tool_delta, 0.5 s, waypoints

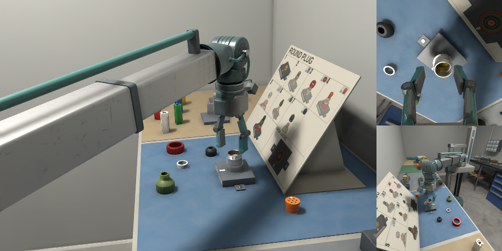R 85 379 839, 1 100 1, 78 0 -62, 52. Camera 1348, -2 36 93, 100 6 0

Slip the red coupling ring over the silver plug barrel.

R526301528505541474518
